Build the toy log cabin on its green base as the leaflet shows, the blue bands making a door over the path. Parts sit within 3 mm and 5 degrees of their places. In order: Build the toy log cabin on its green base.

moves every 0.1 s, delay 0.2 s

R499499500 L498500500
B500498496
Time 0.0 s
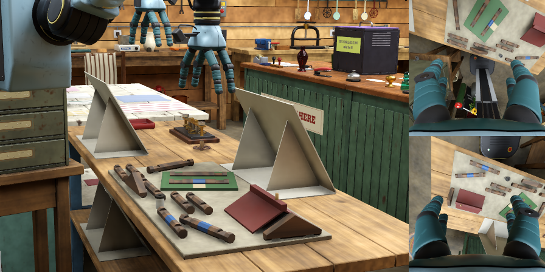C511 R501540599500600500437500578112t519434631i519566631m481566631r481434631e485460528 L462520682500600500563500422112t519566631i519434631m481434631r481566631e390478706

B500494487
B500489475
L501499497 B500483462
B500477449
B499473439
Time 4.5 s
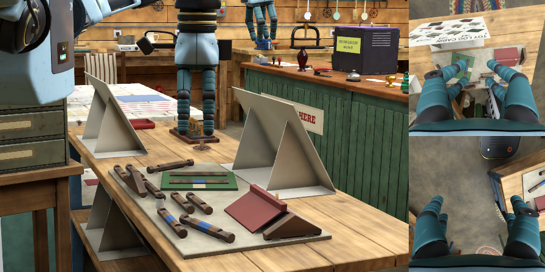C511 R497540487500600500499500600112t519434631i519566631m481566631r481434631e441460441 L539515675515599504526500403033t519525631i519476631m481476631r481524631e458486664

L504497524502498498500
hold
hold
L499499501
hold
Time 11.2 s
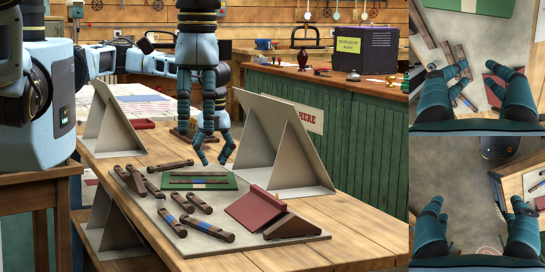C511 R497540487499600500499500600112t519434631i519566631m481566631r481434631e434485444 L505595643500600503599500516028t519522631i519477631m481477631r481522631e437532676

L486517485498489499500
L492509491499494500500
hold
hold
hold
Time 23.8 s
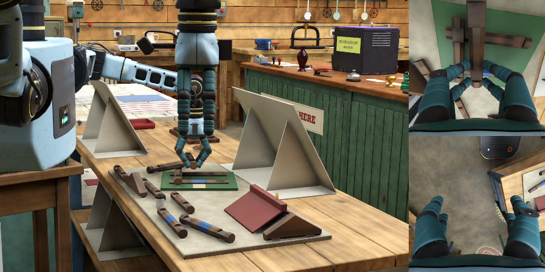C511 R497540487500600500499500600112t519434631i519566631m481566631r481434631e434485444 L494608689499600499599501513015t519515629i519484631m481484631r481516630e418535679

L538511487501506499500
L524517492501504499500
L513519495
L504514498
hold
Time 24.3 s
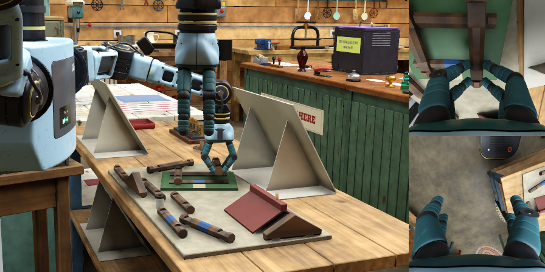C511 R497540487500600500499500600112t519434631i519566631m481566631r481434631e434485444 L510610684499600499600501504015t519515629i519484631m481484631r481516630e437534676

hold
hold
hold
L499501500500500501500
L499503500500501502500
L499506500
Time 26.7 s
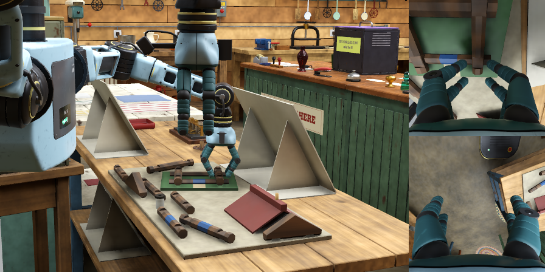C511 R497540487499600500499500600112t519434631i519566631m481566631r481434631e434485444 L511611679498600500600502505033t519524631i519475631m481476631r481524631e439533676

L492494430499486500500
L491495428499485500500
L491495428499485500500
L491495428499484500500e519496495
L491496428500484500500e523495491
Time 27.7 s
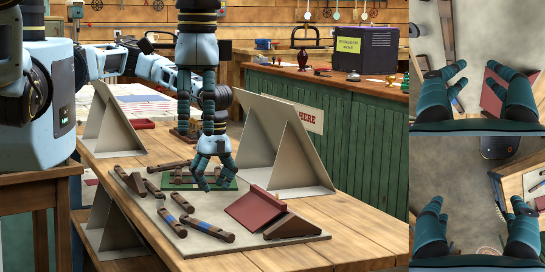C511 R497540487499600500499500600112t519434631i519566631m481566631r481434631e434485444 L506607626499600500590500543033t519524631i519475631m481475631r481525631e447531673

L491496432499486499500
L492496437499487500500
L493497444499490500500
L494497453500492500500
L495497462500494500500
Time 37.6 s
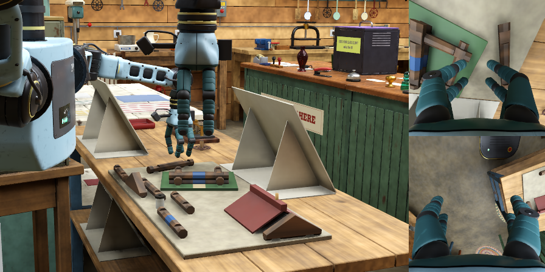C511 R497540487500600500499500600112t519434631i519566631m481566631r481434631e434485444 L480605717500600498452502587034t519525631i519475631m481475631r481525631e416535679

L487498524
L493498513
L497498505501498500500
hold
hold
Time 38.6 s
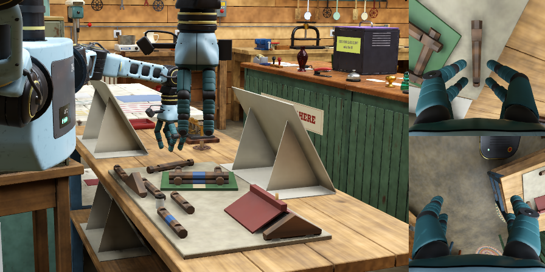C511 R497540487500600500499500600112t519434631i519566631m481566631r481434631e434485444 L473605731500600500436500577034t519524631i519475631m481475631r481525631e419535679

L500535499
L499532499
L498526499
L498516499
hold
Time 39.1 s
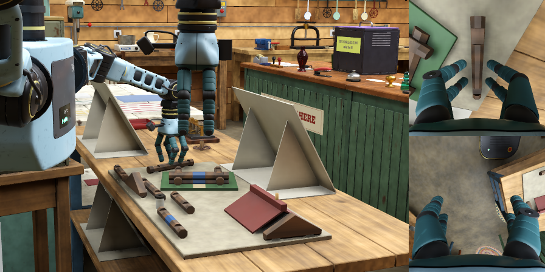C511 R497540487500600500499500600112t519434631i519566631m481566631r481434631e434485444 L473617731500600500436500577034t519525631i519475631m481475631r481525631e423535679

hold
L500500499
hold
hold
L499500499t500495500i500505500m500505500r500495500
L499500499t500497500i500503500m500503500r500497500
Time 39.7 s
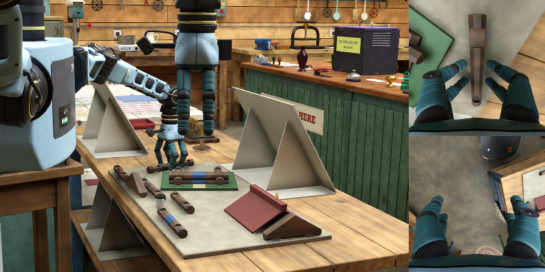C511 R497540487500600500499500600112t519434631i519566631m481566631r481434631e434485444 L473620731500600500436500577034t519525631i519475631m481475631r481525631e425536678

Lt500489497i500517495m500517495r500483495
Lt500496500i500504500m500504500r500496500
Lt500497501i500503501m500503501r500497501
L499497499t500496499i500507498m500508498r500492498
L500489499t500484493i500524489m500525488r500475488
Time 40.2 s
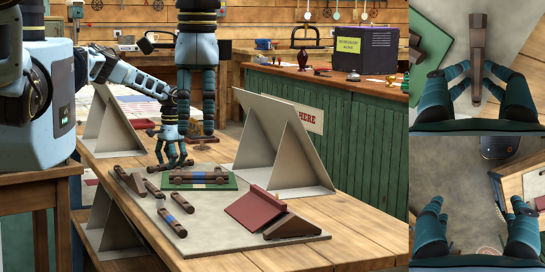C511 R497540487500600500499500600112t519434631i519566631m481566631r481434631e434485444 L473620731500600500436500577019t519518630i519483629m481483630r481517629e425536678

L501480497500501500500t500475486i500537477m500538476r500463476
L507471490500506500500i500537476m500537475r500463475
L513467482500511500500r500464476
L520472473500518500500m500537475r500464477
L524481468500522500500
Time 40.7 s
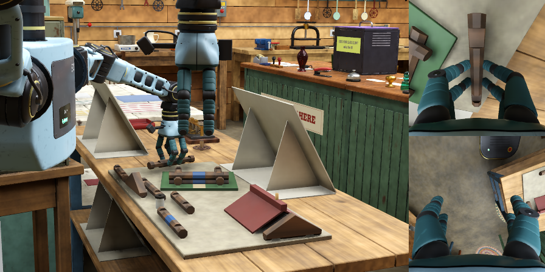C511 R497540487499600500499500600112t519434631i519566631m481566631r481434631e434485444 L474617731500600500437500577015t519515629i519484630m481484630r481515630e423535679

L527490466500524500500
L527495465500525500500
L528497465500526500500
L527497464499526500500
L527497464499525500500
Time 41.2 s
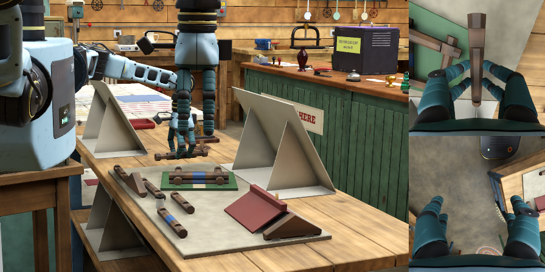C511 R497540487499600500499500600112t519434631i519566631m481566631r481434631e434485444 L482609720500600500458500591015t519515629i519484630m481484630r481515629e421535679

L526499466499522500500
L521505473500517500500
L514510481500511500500
L507510489
hold
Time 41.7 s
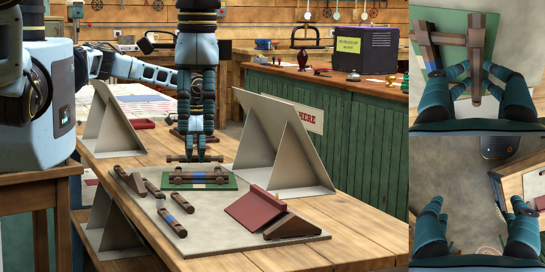C511 R497540487500600500499500600112t519434631i519566631m481566631r481434631e434485444 L494609706500600500492500600015t519515629i519484630m481484630r481515629e425534678

hold
hold
L499499499500500499500
hold
hold
L499500501498500499500
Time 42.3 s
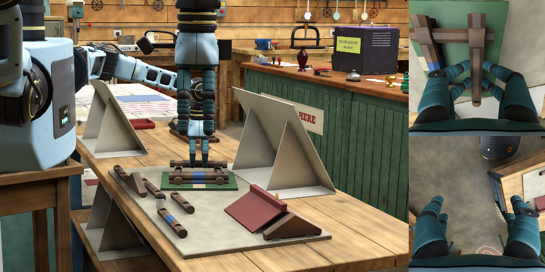C511 R497540487500600500499500600112t519434631i519566631m481566631r481434631e434485444 L496611704500600500496500600015t519515629i519484630m481484630r481515629e427534678

L499502502497500498500
L499506501
L498508500
L498508499t500478489
L499507499
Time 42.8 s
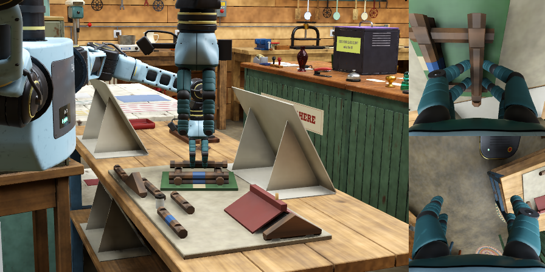C511 R497540487500600500499500600112t519434631i519566631m481566631r481434631e434485444 L496612704501600498496503600015t519515629i519484630m481484630r481515629e427534678

L499504499500501500500
hold
hold
hold
hold
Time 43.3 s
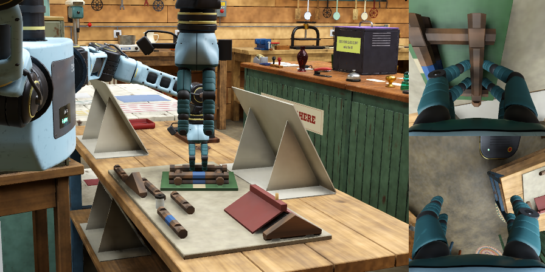C511 R497540487500600500499500600112t519434631i519566631m481566631r481434631e434485444 L496615704502600497497503600015t519515629i519484630m481484630r481515629e428535678

Lt500489495i500521490m500521490r500480491
Lt500499500i500499500m500501500r500501500
Lt500502500i500498500m500498500r500502500
L499497499t500504500i500496500m500496500r500504500
L498490500t500506500i500494500m500494500r500506500
L496482500t500508501i500493501m500493500r500507501
L486477500500506500500i500495501
L475477500500512500500t500503501m500497501
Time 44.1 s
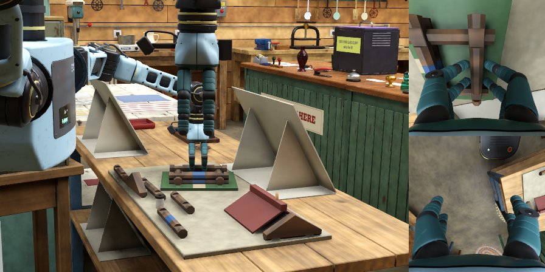C511 R497540487499600500499500600112t519434631i519566631m481566631r481434631e434485444 L495614704501600497497503600026t519521629i519478630m481479630r481521630e427535678

L465483501500518500500t500501501
L460488501500521500500
L459494501500523500500i500499500r500501500
L460496501500525501500
R499500499 L462497501501525501500
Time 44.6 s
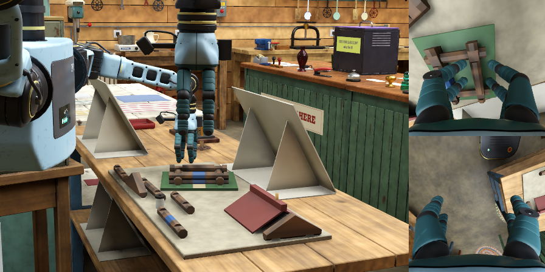C511 R497540487499600500499500600112t519434631i519566631m481566631r481434631e434485444 L485607705501600497515503599035t519526631i519475631m481474631r481525631e417534679

L463497501501525501500e467502493
L463497501501525500500
L463498501500525500500
L463498501500525500500
L464498501500525500500
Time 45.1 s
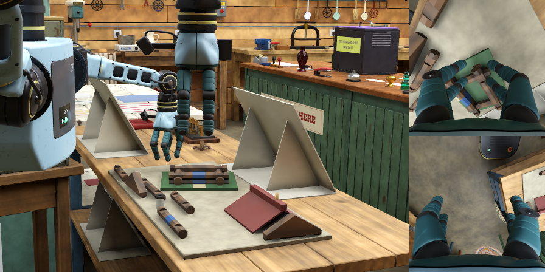C511 R497540487499600500499500600112t519434631i519566631m481566631r481434631e434485444 L472606705500600498544501590035t519526631i519474631m481474631r481526631e403534677

L464497501501525500500
L463497501501525500500e472500488
L462497501501524500500e472500487
L461498501500524500500e471500485
L460498501500524500500e470499483
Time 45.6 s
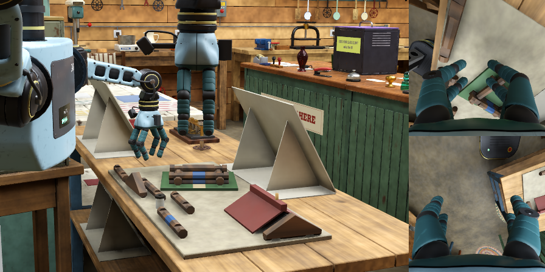C511 R497540487499600500499500600112t519434631i519566631m481566631r481434631e434485444 L457605706500600499574501568035t519526631i519474631m481475631r481526631e392534673

L459498501500524500500e471499482
L460497501501523500500
L464497501501520500500
L475498500
L486499500500507500500
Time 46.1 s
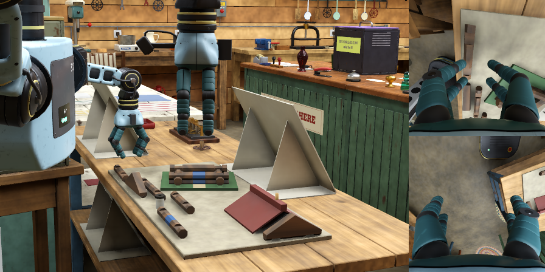C511 R497540487499600500499500600112t519434631i519566631m481566631r481434631e434485444 L443605707500600500590500544035t519526631i519474631m481475631r481526631e380534666

hold
hold
hold
L499499499
L499501499
L499510499
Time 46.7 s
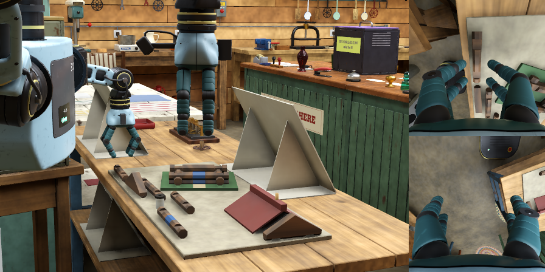C511 R497540487500600500499500600112t519434631i519566631m481566631r481434631e434485444 L437605707500600500594500533035t519526631i519474631m481475631r481526631e376533663

L499521499
L499530499e504507503
L499534500e507509505
L500532499e507508505
L500526499e506507504
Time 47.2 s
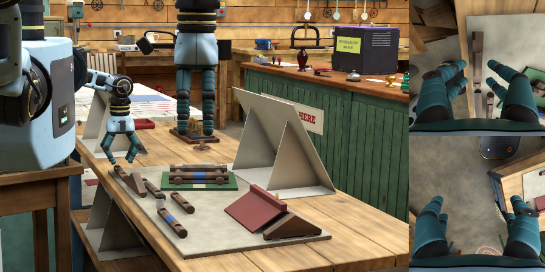C511 R497540487500600500499500600112t519434631i519566631m481566631r481434631e434485444 L437611707500600500594500533035t519526631i519474631m481475631r481526631e377533664

L499517499
hold
hold
hold
hold
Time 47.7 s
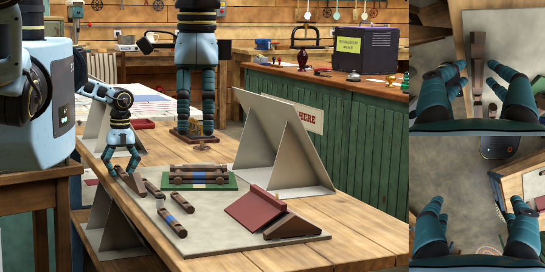C511 R497540487500600500499500600112t519434631i519566631m481566631r481434631e434485444 L437619707500600500594500533035t519526631i519474631m481475631r481526631e379536665

L499500500t500494500i500505500m500506500r500495500
L500501500t500496500i500504500m500505499r500497500
Lt500488496i500518495m500519494r500482495
L500500499t500495500i500504500m500505500r500496500
Li500503501m500503501r500497501
Lt500496499i500508498m500508498r500491498
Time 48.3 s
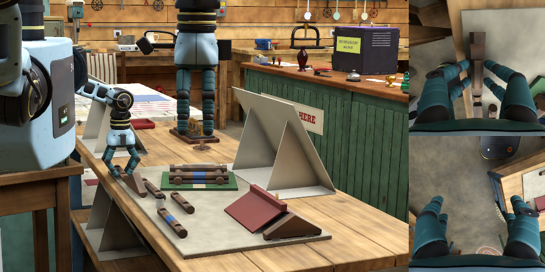C511 R497540487500600500499500600112t519434631i519566631m481566631r481434631e434485444 L437620707500600500594500533024t519520630i519480630m481481630r481520630e379536666

Lt500485493i500525488m500525487r500475488
L499498499t500475486i500537476m500538475r500462476
L500490499i500537476m500537475r500463476
L503481498
L515475494500503500500
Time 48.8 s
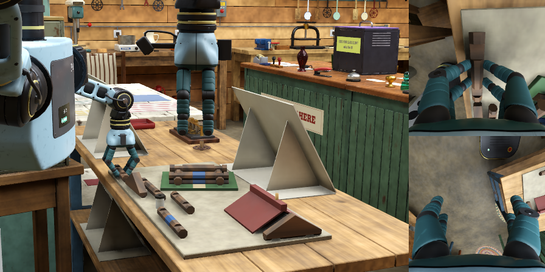C511 R497540487500600500499500600112t519434631i519566631m481566631r481434631e434485444 L437620707500600500594500533015t519516629i519484630m481485630r481516630e379536665

L529474490500505500500e511497508
L544478485500509500500e521500514
L556482482500511500500e531502519
L563485480500514500500e537500521
L565487479500514500500e542501521
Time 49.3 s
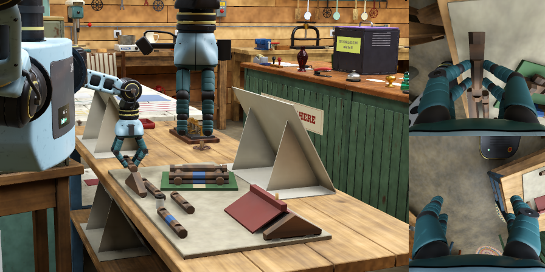C511 R497540487500600500499500600112t519434631i519566631m481566631r481434631e434485444 L446611704500600500596500528015t519516629i519484630m481485630r481516630e381535667

L563488479500514500500
L559489480500513499500
L552490482500511499500
L543493484500509499500
L531501488
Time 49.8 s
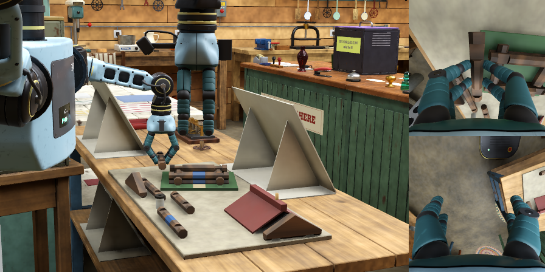C511 R497540487500600500499500600112t519434631i519566631m481566631r481434631e434485444 L470607697500600500600500510015t519516629i519484630m481485630r481516630e397535675

L520507492
L510509496500502500500
hold
hold
L500500499500500499500
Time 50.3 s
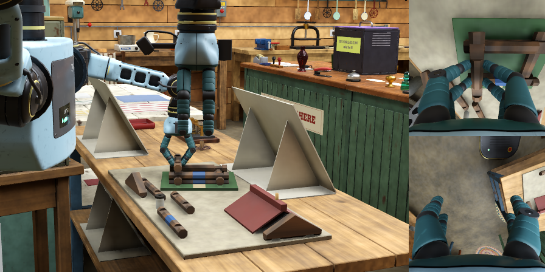C511 R497540487500600500499500600112t519434631i519566631m481566631r481434631e434485444 L481608693500600500600500503015t519516629i519484630m481485630r481516630e408534678

L499499499
hold
hold
L499501499500500501500
L500503499499501502500
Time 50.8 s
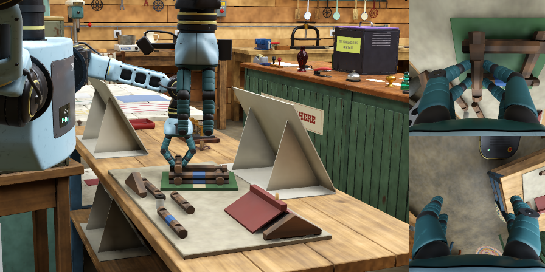C511 R497540487500600500499500600112t519434631i519566631m481566631r481434631e434485444 L481609693500600500600500503015t519516629i519484630m481485630r481516630e408534678

L500506499
L500507500
L499508500t500478489m500537474
L499507500
L499505499
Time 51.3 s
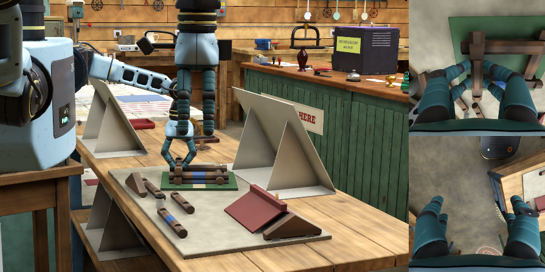C511 R497540487499600500499500600112t519434631i519566631m481566631r481434631e434485444 L481611693498600499600502502015t519516629i519484630m481485630r481516630e410534678

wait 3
Lt500483492i500529484m500530483r500471484
L499498499t500494498i500511496m500511496r500489496
Lt500501500i500499500m500499500r500501500
L499497499t500503500i500497500m500497500r500503500
L500490498t500504500i500495500m500495500r500505500
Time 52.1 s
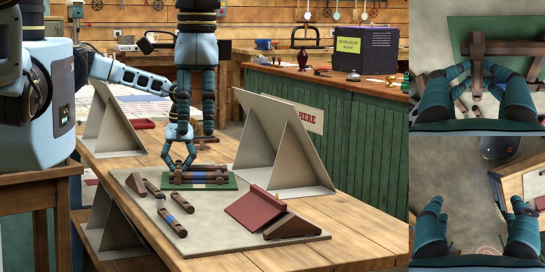C511 R497540487500600500499500600112t519434631i519566631m481566631r481434631e434485444 L481612693498600499600502502015t519516629i519484630m481485630r481516630e411534678

L500482495500499500500t500507501i500493500m500492500r500507500
L501477482500497500500i500493501r500506501e494501499
L502478467500495500500e493502499
L503485449500492500500t500502501m500498501e495502499
L504491437501490500500e499501500
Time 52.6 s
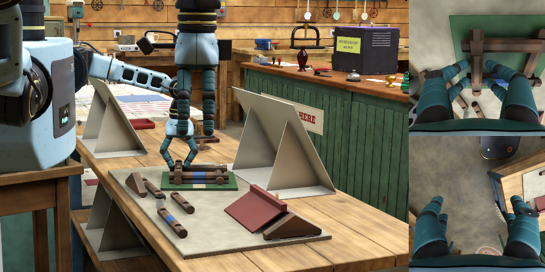C511 R497540487499600500499500600112t519434631i519566631m481566631r481434631e434485444 L481609693499600499600501502028t519522630i519478630m481478630r481523630e409534678

L505496429500488500500e505501501
L505499426500487499500
L505500425500486499500
L504500426500487499500
L503500431499488500500
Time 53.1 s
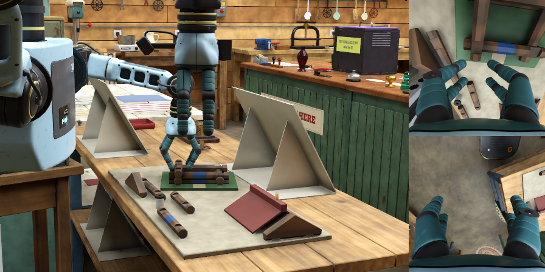C511 R497540487499600500499500600112t519434631i519566631m481566631r481434631e434485444 L483604669499600500599501516035t519526631i519474631m481475631r481525631e409535678

L503500438499489500500
L503500448499491500500
L502500458499493500500
L501499472
L500499484
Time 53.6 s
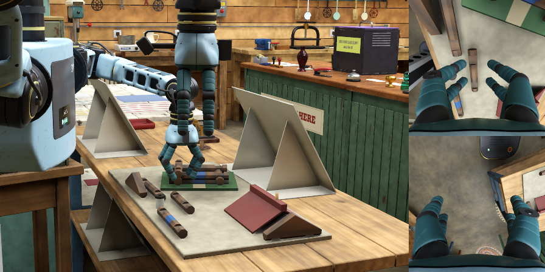C511 R497540487500600500499500600112t519434631i519566631m481566631r481434631e434485444 L485605646500600501595500530035t519526631i519474631m481475631r481525631e419534679

hold
hold
hold
hold
L499511500
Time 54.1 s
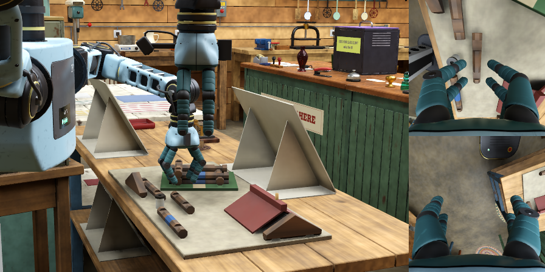C511 R497540487500600500499500600112t519434631i519566631m481566631r481434631e434485444 L486604637500600500594500535035t519526631i519474631m481475631r481525631e424534679

L498522500
L498532500
L499535500
L499533500
L499527500
L499518500
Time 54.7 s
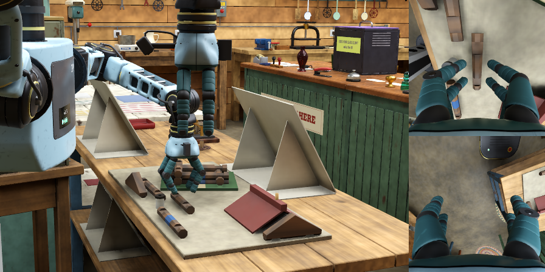C511 R497540487500600500499500600112t519434631i519566631m481566631r481434631e434485444 L486611637499600500594501535035t519526631i519474631m481475631r481525631e426535678

hold
hold
hold
hold
L499500499t500494500i500506500m500507500r500494500
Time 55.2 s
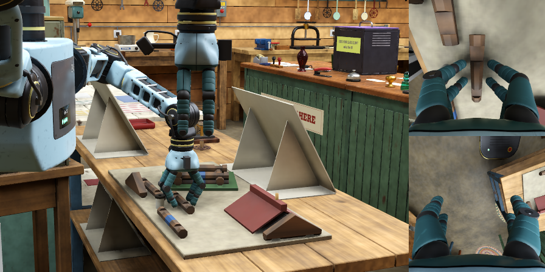C511 R497540487500600500499500600112t519434631i519566631m481566631r481434631e434485444 L486620637500600500594500535035t519526631i519474631m481475631r481525631e428536678

Lt500496499i500504499m500505499r500496499
Lt500488496i500518494m500519494r500482494
L499500500t500495500i500505500m500506500r500496500
Lr500498501
Lt500495499i500508498m500510497r500490497
Lt500484492i500525488m500527486r500474487
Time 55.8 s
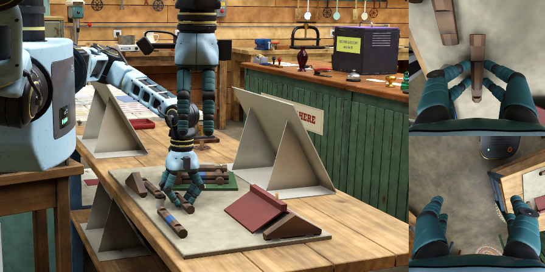C511 R497540487500600500499500600112t519434631i519566631m481566631r481434631e434485444 L486620637500600500594500535018t519518630i519483629m481483630r481518629e428536678

L499499500t500475486i500537476m500539474r500462476
L499490500
L499480501t500478488m500537475
L502468506500502500500
L506461515500503500500
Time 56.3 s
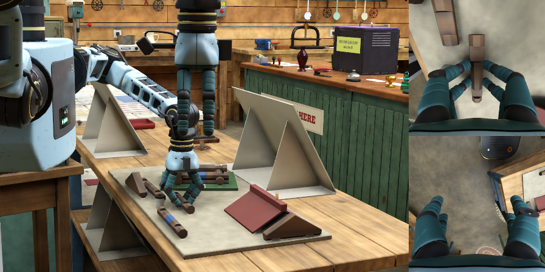C511 R497540487499600500499500600112t519434631i519566631m481566631r481434631e434485444 L486620637500600500594500535015t519516629i519484630m481485630r481516629e428536678

L513465530500505500500
L519473544500507500500
L523484556500509500500
L526491561500510500500
L527495564501511500500
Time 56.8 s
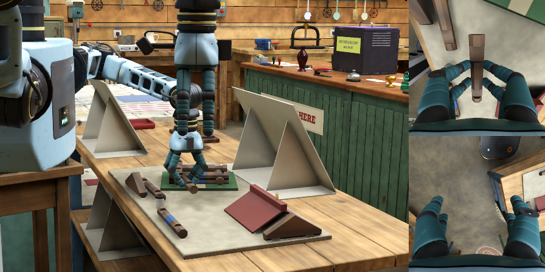C511 R497540487500600500499500600112t519434631i519566631m481566631r481434631e434485444 L489607644500600500595500531015t519516629i519484629m481485630r481516629e423534679

L527497565501511500500
L527498565501511499500
L527499564501511499500
L525499561501510499500e525499498
L523499557501509499500e527499497
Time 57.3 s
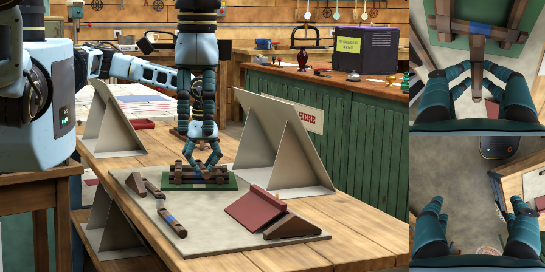C511 R497540487500600500499500600112t519434631i519566631m481566631r481434631e434485444 L498605666499600499598501518015t519516629i519484629m481485630r481516629e426534678

L521499549501507499500e527498496
L517501542502506499500e526500495
L513506530e521501495
L508511519e517502496
L504510510
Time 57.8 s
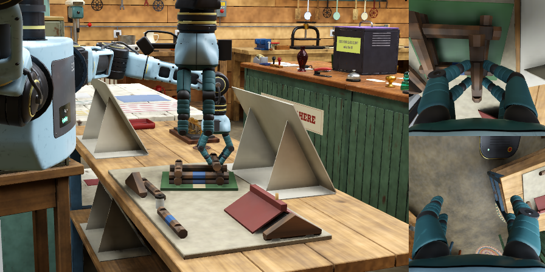C511 R497540487500600500499500600112t519434631i519566631m481566631r481434631e434485444 L509605690499600498600501505015t519516629i519484629m481485630r481516629e435534677

L501506504501501500500
hold
hold
hold
Lt500479490m500537474
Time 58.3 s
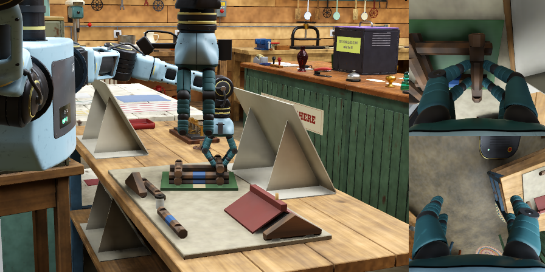C511 R497540487500600500499500600112t519434631i519566631m481566631r481434631e434485444 L511609695499600499600501503015t519516629i519484629m481485630r481516629e439534676

hold
L500501499500500501500
L500503499499501502500
L500506499
L499508499
L499508499
L498507499500499500500
L499504499
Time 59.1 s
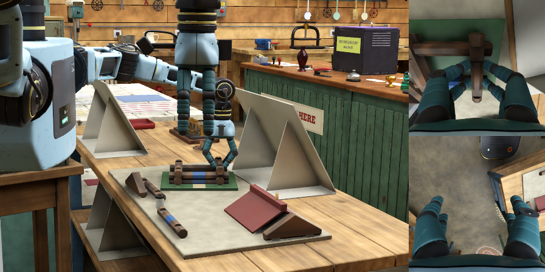C511 R497540487500600500499500600112t519434631i519566631m481566631r481434631e434485444 L511610695498600499600502502015t519516629i519484629m481485630r481516629e441535675

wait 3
Lt500489496i500520491m500521490r500480491
Lt500499500i500499500m500499500r500499500
Lt500502500i500498500m500498500r500502500
L499498500t500504500i500496500m500496500r500504500
L499491499t500507500i500494500m500493500r500506500
